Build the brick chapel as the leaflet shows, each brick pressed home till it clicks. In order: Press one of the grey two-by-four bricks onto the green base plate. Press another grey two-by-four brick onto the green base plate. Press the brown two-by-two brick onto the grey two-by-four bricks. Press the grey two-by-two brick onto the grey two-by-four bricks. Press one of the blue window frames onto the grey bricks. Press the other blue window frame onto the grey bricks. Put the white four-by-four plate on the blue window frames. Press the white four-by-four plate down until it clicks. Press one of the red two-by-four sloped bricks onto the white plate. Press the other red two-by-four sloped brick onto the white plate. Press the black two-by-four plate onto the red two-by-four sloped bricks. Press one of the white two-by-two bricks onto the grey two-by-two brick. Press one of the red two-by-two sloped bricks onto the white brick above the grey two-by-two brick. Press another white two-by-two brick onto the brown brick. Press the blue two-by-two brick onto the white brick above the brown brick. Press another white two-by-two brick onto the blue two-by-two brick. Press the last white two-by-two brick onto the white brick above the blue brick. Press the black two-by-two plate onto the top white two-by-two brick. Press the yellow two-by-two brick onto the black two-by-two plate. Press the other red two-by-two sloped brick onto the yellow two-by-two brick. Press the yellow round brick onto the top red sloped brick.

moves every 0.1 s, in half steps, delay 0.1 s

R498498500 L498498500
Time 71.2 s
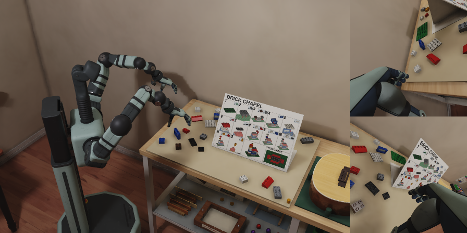C536 R499782624500600500597500525080t513490603i518589604m503590605r489590602e437738563 L484795717500600499403499476081t513510603i518411604m503411605r489410602e395745732

hold
R498500498 Li501500500r500509501
Lm501500500r500536496
Li502500500m502500500r502554473
Lr502544457
Lr502520462
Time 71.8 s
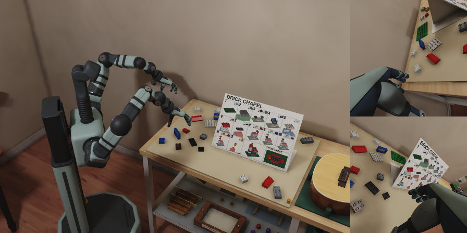C536 R499782624500600500597500525080t513490603i518589604m503590605r489590602e437738563 L484795718500600499403499476081t513510603i519411604m505411605r490458588e395745732

hold
Lr500501494
Lr500499496
R498488500
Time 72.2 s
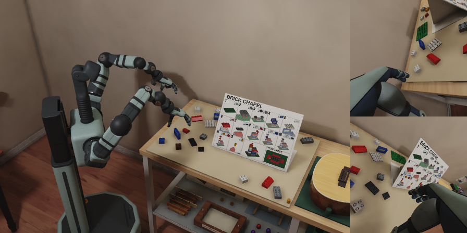C536 R499782624500600500597500525080t513490603i518589604m503590605r489590602e437738563 L484795718500600499403499476081t513511603i520411604m505411605r491467558e395745732

R498472500
R502454488
R508440471500498500500
R518434448500494500500
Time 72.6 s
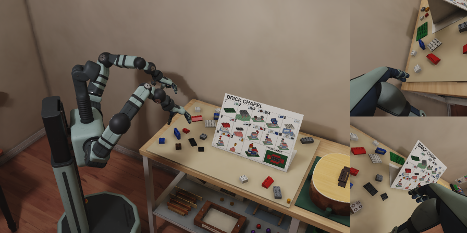C536 R499775622499600500597501526080t513490603i518589604m503590605r489590602e434736565 L484795718500600499403499476081t513511603i520411604m505411605r491466556e395745732

R525440427500494500500e479490495
R531444418500494500500e480490499
R531442416500492500500e491492509
R525450429500494498500e501496518
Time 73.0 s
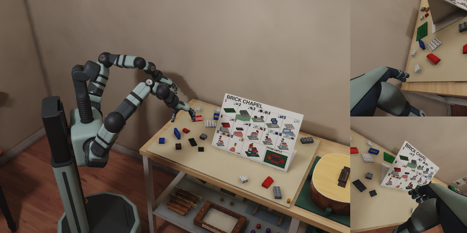C536 R506761606499600500595501530080t513490603i518589604m503590605r489590602e430734565 L484795717500600499403499476081t513511603i520411604m505411605r491466556e395745732

R520462446498496498500e507498523 L498500500
R511478469
R502492486
R499498496500500500500
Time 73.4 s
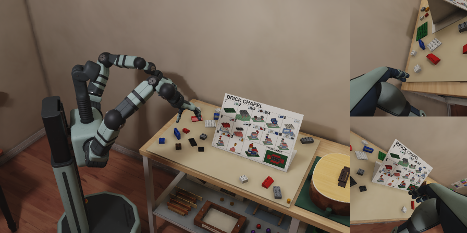C536 R510754596500600500594500533080t513490603i518589604m503590605r489590602e431733567 L484795717500600499403499476081t513511603i520411604m505411605r491466556e395745732

hold
hold
R498498502 L498496500
R498488502e503488505 L498486500e502488498
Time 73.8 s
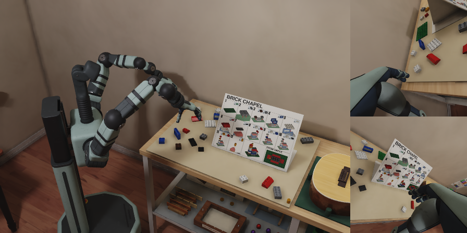C536 R510754596500600500594500533080t513490603i518589604m503590605r489590602e431733568 L484795717500600499403499476081t513511603i520411604m505411605r491466556e395745732

R496476499e502476502 L498474500e504476499
R496464497e504466503 L498464498e504466499
R498454498e504460511 L498454498e502460498
R498448500e504456517 L498448500e503456496
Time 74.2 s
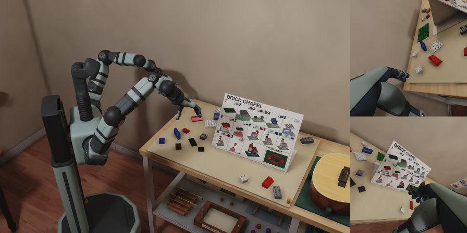C536 R510749596500600500594500533080t513490603i518589604m503590605r489590602e431729568 L484790717500600499403499476081t513511603i520411604m505411605r491466556e395740732

R498454500e503458509 L498454500e502458498
R498460500e504462503 L498460500e502460500
R498460498e504460503 L498460500e502460500
R496460499e504460503 L498458500e502460500
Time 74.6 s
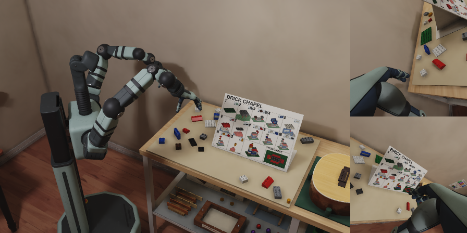C536 R510738596500600500594500533080t513490603i518589604m503590605r489590602e431717570 L484778717500600499403499476081t513511603i520411604m505411605r491466556e395728731

R496458499e503460505 L498458500e502460498
R498460500e504462503 L498460500e504462501
R498460500e504462503 L498460500e504462501
R498460500e504460503 L498460500e502460500
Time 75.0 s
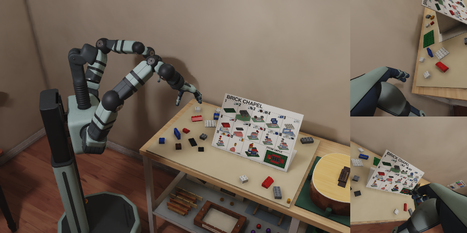C536 R510729596500600500594500533080t513490603i518589604m503590605r489590602e431708570 L484769717500600499403499476081t513511603i520411604m505411605r491466556e395720731

R496460497e502460502 L498460498e502460500
R496458497e503462505 L496458497e504460499
R498462500e504462503 L496460499e504462501
R498462500e504462503 L498460500e504462501
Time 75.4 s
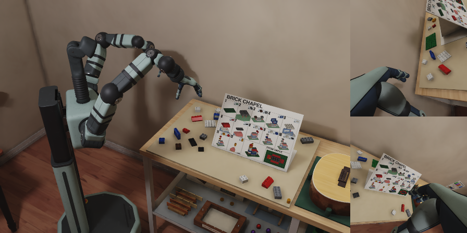C536 R510720596500600500594500533080t513490603i518589604m503590605r489590602e431699570 L484760717500600499403499476081t513511603i520411604m505411605r491466556e395711731

R496462499e504462501 L498462500e504462501
R496464499e504462499 L498464498e504462501
R498470498e503464490 L498470500e504464503
R498480500e503474490 L498480500e504474503
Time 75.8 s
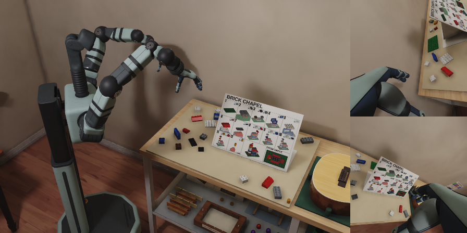C536 R510712596500600500594500533080t513490603i518589604m503590605r489590602e431691568 L484752717500600499403500476081t513511603i520411604m505411605r491466556e395702732

Re502488498
hold
hold
hold
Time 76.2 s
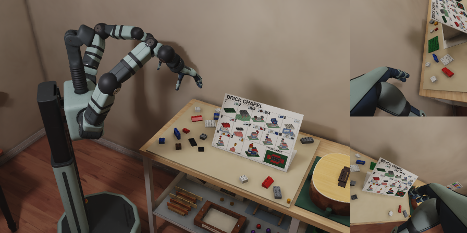C536 R510711596500600500594500533080t513490603i518589604m503590605r489590602e431689568 L484751717499600499403499476081t513511603i520411604m505411605r491466556e395701732

hold
R496498497 B500499499
B501493495
B503482487
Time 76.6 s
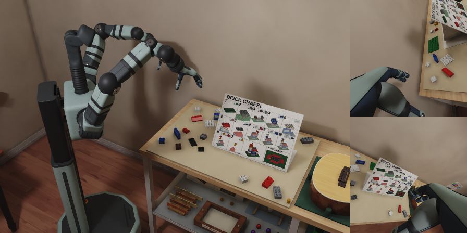C536 R510710595500600499595500533080t513490603i518589604m503590605r489590602e431689566 L484751716500600499403500476081t513511603i520411604m505411605r491466556e396701730

B505470479
B506459471
L502496484 B507451465
B508445460
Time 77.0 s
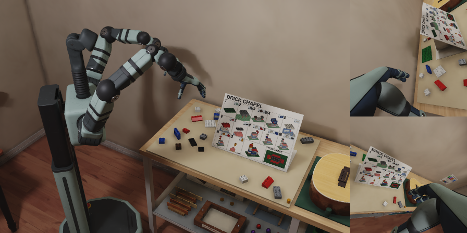C536 R514711567500600500597500524080t513490603i518589604m503590605r489590602e432690545 L498751690499600499401499485081t513511603i520411604m505411605r491466556e411701711

B508441458
B508440458
B508442459
B508447461
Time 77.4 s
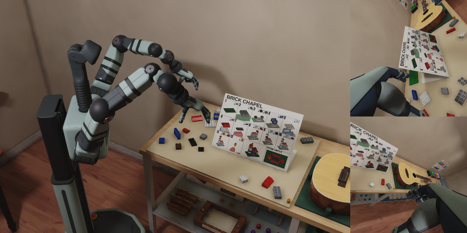C536 R513711524500600500599500512080t513490603i518589604m503590605r489590602e429689513 L514751648499600500400499498081t513511603i520411604m505411605r491466556e430701681

B507453466
B505462473
B504473480
B503484488
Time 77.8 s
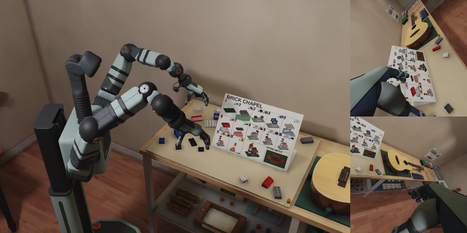C536 R510711494500600500600500503080t513490603i518589604m503590605r489590602e425689492 L522751617499600500400499506081t513511603i520411604m505411605r491466556e441701660

hold
hold
hold
hold
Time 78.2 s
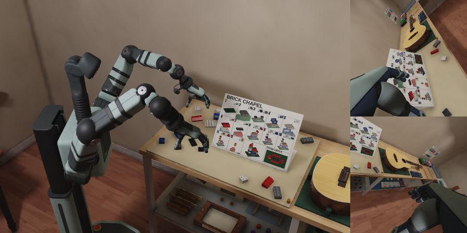C536 R510710495500600499600500503080t513490603i518589604m503590605r489590602e425689491 L522751618499600499400499507081t513511603i520411604m505411605r491466556e442701658

hold
hold
hold
hold
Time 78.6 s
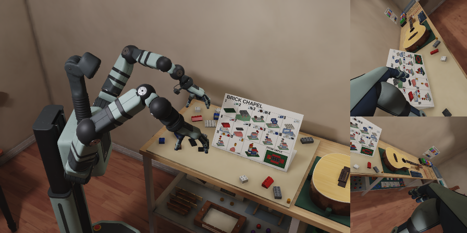C536 R510711493500600500600500502080t513490603i518589604m503590605r489590602e425689490 L522751616499600500400499507081t513511603i520411604m505411605r491466556e442701658

hold
hold
B501500499
B507500494
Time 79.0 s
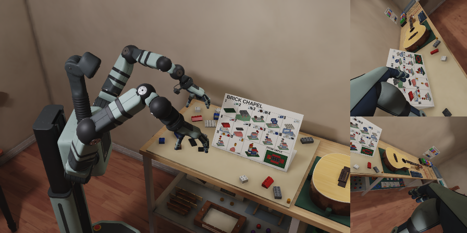C536 R510710493500600500600500502080t513490603i518589604m503590605r489590602e425689490 L522751617499600500400499507081t513511603i520411604m505411605r491466556e442701658

B517501486
B527501478
B535501471
B542501466
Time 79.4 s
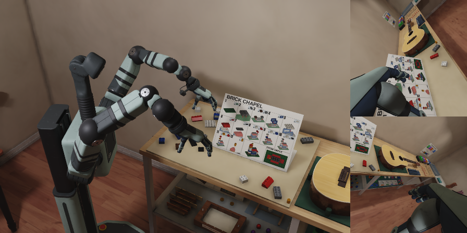C536 R515710486500600500600500496080t513490603i518589604m503590605r489590602e432689488 L535751608500600499401500513081t513511603i520411604m505411605r491466556e459701653

B547502462
B549502460
B550501459
B549501459
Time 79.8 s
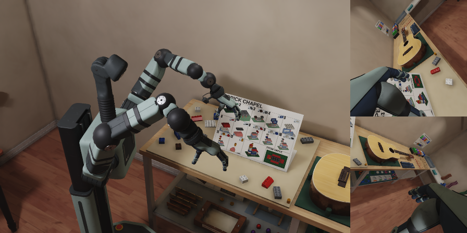C536 R526710469500600500599500484080t513490603i518589604m503590605r489590602e443689482 L561751588499600500403499525081t513511603i520411604m505411605r491466556e490701643

B545501463
B541501467
B533501473
B524501480
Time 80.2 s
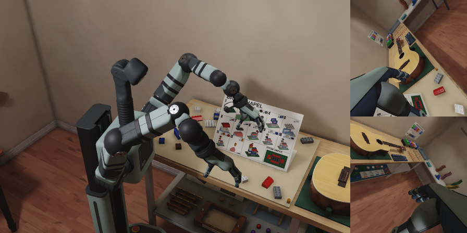C536 R534711453500600500597500474080t513490603i518589604m503590605r489590602e451689475 L581751568499600500406499535081t513511603i520411604m505411605r491466556e515701631

B515501488
hold
hold
hold
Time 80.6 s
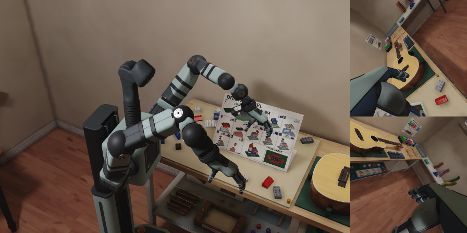C536 R534710451500600500596500472080t513490603i518589604m503590605r489590602e452689474 L583751565499600500407500537081t513511603i520411604m505411605r491466556e520701628

hold
hold
hold
hold
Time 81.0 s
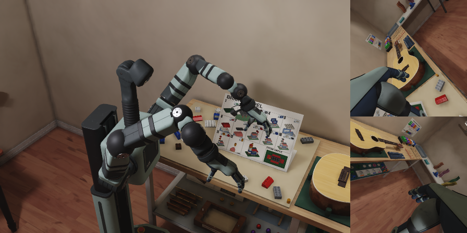C536 R535711451500600500596500472080t513490603i518589604m503590605r489590602e453689474 L584751564499600500407499537081t513511603i520411604m505411605r491466556e520701628

hold
L496500501i500501501
L507520497500498500500t500497501i500506501m500504500
L519542493500494500500t500493501i500510501m500507500
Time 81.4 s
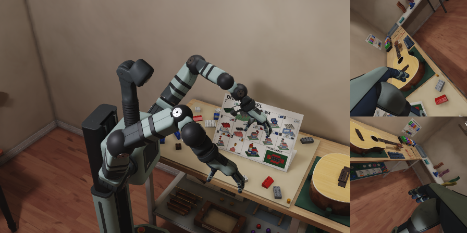C536 R534710451500600500596500472080t513490603i518589604m503590605r489590602e453689474 L584753564499600500407499536081t513510603i520414605m505411605r491466556e521702627

L530562486500490500500t500490501i500511500m500510500
L537578483500490500500t500489500m500511500
L539584484500490498500t500489500i500506499m500511500
L539586484500488498500t500490500m500511500
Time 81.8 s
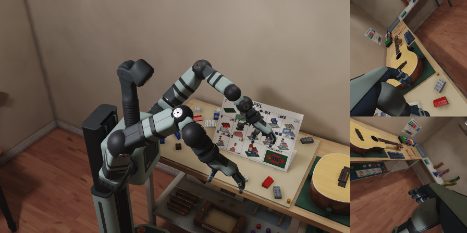C536 R535711451500600500596500472080t513490603i518589604m503590605r489590602e453689474 L592769561499600500404499529060t513497604i520425605m505424605r491466556e528707622

L539584484498488498500t500495500i500505500m500505500
L539584484498488498500i500501500m500501500
L539584486500488498500t500490499i500505500m500503499r500500499
L539584486500488500500t500499500i500501500m500502500e539554455
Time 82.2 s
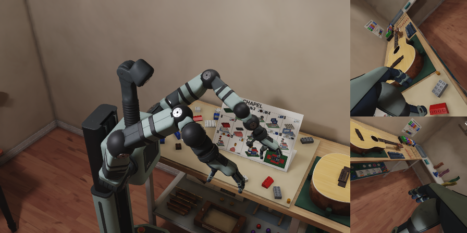C536 R534710451500600500596500472080t513490603i518589604m503590605r489590602e453689474 L602788557500600500402500520048t513490604i520430605m505430605r491466556e537715612

R498500502 L539582484500488500500t500496500i500503500m500503500
L537582483500488498500t500503500i501500500m500500501
L535582485498490498500r500500501
L530578486498490498500m500499500
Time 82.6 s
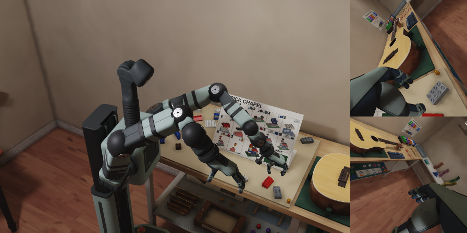C536 R534711451500600500596500472080t513490603i518589604m503590605r489590602e453689474 L611808553499600500401499511045t513489604i520431605m505432606r491466555e544728602

L519556493
L507534497i499500500
L500514502
hold
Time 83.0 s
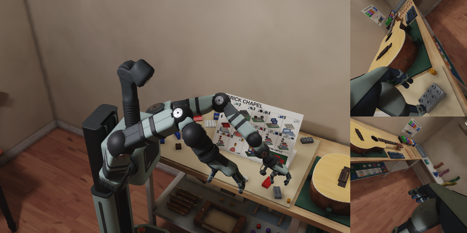C536 R534711451500600500596500472080t513490603i518589604m503590605r489590602e453689474 L613817552500600500400500509046t513490604i520431605m505431605r491466556e546734598

hold
hold
hold
hold
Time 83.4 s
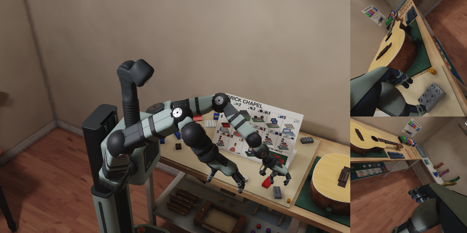C536 R534711451500600500596500472080t513490603i518589604m503590605r489590602e453689474 L613817552500600500400500509046t513490604i520431605m505431605r491466556e546734598

hold
L496496501
hold
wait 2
L498514498500498500500
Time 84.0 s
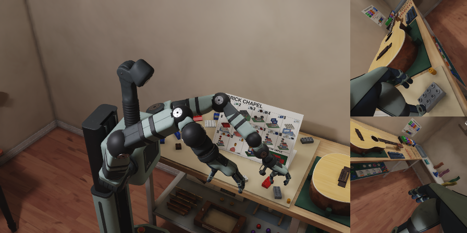C536 R534711451500600500596500472080t513490603i518589604m503590605r489590602e453689474 L613816552500600500400500509046t513490604i520431605m505431605r491466556e546734598

L499530494
L501542492
L501548494
L498540498
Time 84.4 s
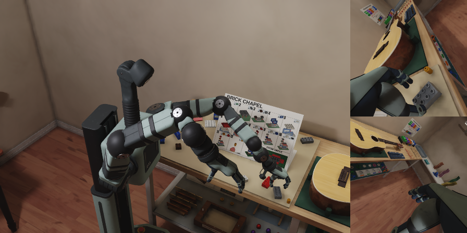C536 R534711451500600500596500472080t513490603i518589604m503590605r489590602e453689474 L614824551500600500400500508046t513490604i520431605m505431605r491466556e547740595

L498524502
L498510502
hold
hold
